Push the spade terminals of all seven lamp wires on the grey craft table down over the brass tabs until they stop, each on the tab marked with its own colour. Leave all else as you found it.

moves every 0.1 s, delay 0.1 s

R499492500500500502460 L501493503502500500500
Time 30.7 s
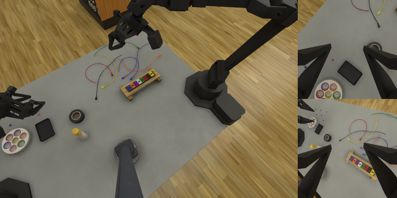C563 R467602357442581502535522591066 L390633316518582554594503465066

R501499504501501502460
R505510510501502501460
R510528517499507499467
R514545523494513496500
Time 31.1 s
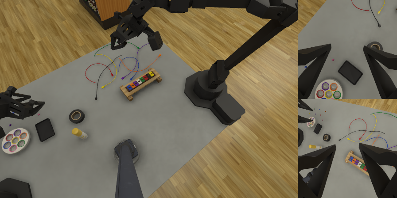C563 R468606358443582503536522591038 L390633316517582554594503465066

R515550524485526495500
R514547521474540493500
R512539517466551493500
R510531513462557493500
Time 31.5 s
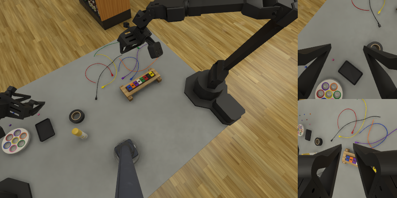C563 R473621364450587503567536565023 L390633316517582554594503465066

R508524511462559493500
R506519509462560492500
R505515508463561492500
R503512507464561492500
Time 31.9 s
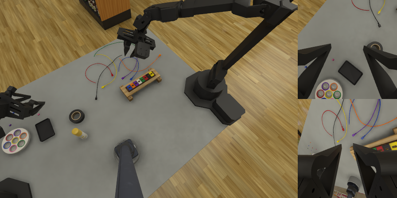C563 R476629367458591497591542501023 L390633316517582554594503465066

R501509506466561491500
R500508505467561490500
R500507505467561489500
R500507504468561488500
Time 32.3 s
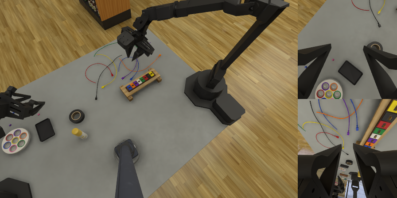C563 R478635368465593487564513424023 L390633316517582554594503465066

R499506504468562487500
R498505503469562486500
R497505503470561485500
R497504503470561483500
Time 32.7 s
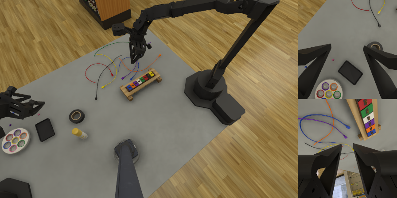C563 R479639368469592477499475403023 L390633316517582554594503465066

R497504503471561482500
R496504503471561481500
R495504503471561480500
R494504504472561479500
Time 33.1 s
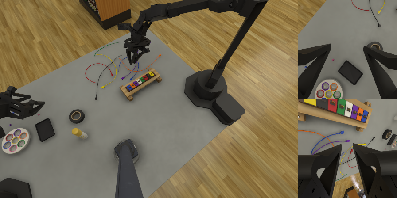C563 R480642367471590468440457432023 L390633316517582554594503465066

R494505505472560477500
R494505505472560476500
R494507505473557476500
R494508506474554476500
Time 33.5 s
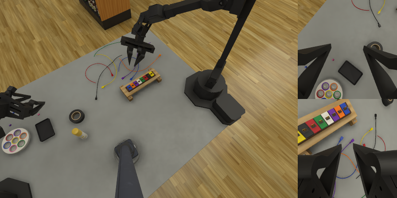C563 R479646367472587460405469501023 L390633316517582554594503465066

R495512504479544479500
R497517502484533484500
R498516501491520490500
R499511501495511495500
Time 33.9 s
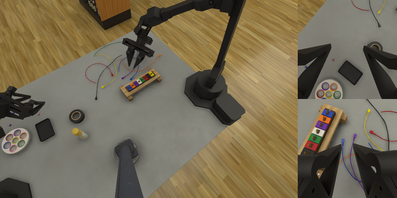C563 R479652368472584453413499550023 L390633316517582554594503465066

R499505501
hold
hold
R498501497500501500500
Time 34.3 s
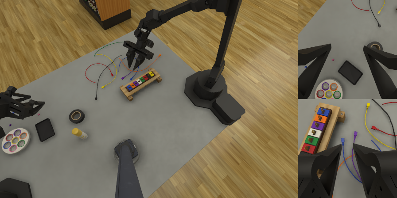C563 R479654367472583452415502553023 L390633316517582554594503465066

R497507490501501499500
R496513484
R495516478501500499500
R495518478501499499500
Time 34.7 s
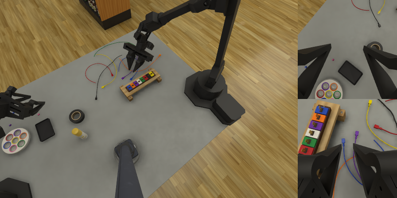C563 R478656365473584453416502554023 L390633316517582554594503465066

R496518482501499499500
R497518487501499499500
R498517491
R498513494
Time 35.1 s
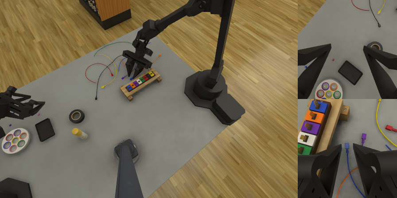C563 R478663360475585454415504553023 L390633316517582554594503465066

hold
hold
R496501497500500501478
R493497498500501502500
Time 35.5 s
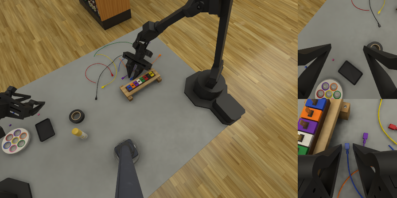C563 R477664360474585454415503553017 L390633316517582554594503465066

R493496497
hold
hold
hold
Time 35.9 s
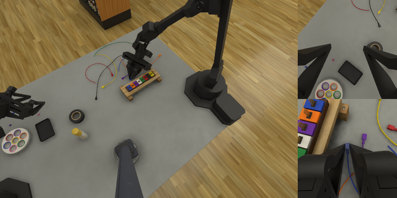C563 R477664360473585454416503554009 L390633316517582554594503465066

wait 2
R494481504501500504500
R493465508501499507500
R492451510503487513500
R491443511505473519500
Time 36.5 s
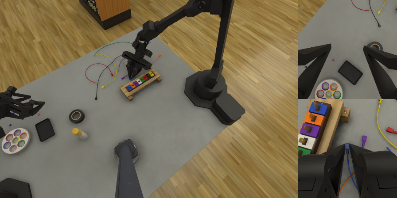C563 R477659360473584453414500551008 L390633316517582554594503465066

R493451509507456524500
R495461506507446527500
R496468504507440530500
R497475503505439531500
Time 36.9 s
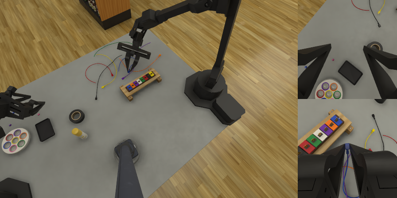C563 R476648361477581446403477507008 L390633316517582554594503465066

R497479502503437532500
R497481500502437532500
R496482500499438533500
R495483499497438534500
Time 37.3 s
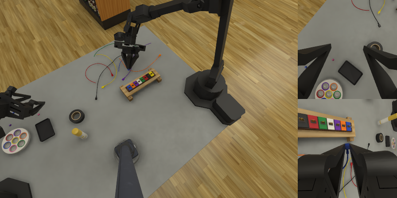C563 R476644361492577437434448445008 L390633316517582554594503465066

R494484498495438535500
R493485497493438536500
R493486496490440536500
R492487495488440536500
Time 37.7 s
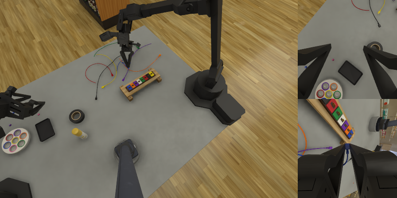C563 R476640361508573432506432427008 L390633316517582554594503465066

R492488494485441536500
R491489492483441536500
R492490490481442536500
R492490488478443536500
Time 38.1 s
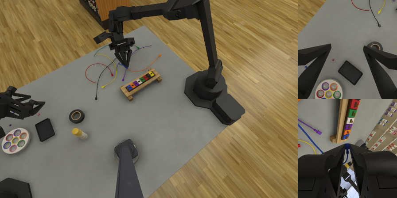C563 R474638359528567432576441473008 L390633316517582554594503465066

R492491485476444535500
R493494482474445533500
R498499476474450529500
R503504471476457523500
